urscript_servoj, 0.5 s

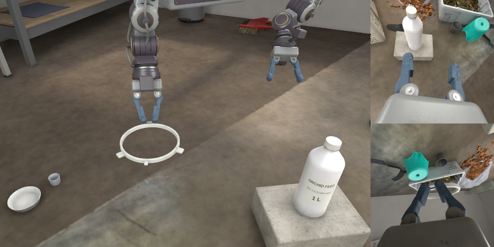R joints 126 6 -19 126 -9 33 6, 377 -346 402, 52 -19 -83, 35 94 0, 11. L joints 107 31 33 128 -5 48 115, 388 80 423, 67 -41 -62, -52 -85 0, 72. Torso joints 16. Base. Camera 953 -545 810, -72 38 -58, 46 89 1
servoj([2.1905, 0.0970, -0.3328, 2.1918, -0.1623, 0.5783, 0.0970]) # right
rq_move(218) # right
servoj([1.8659, 0.5408, 0.5776, 2.2333, -0.0916, 0.8412, 2.0024]) # left
rq_move(0) # left
set_torso([0.016])
set_base([0.000, 0.000, 0.0000])

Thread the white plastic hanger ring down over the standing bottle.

servoj([2.1910, 0.1019, -0.3387, 2.1958, -0.1684, 0.5832, 0.0874]) # right
rq_move(255) # right
servoj([1.8623, 0.5357, 0.5810, 2.2352, -0.0894, 0.8475, 2.0067]) # left
set_base([0.034, 0.106, 0.2906])
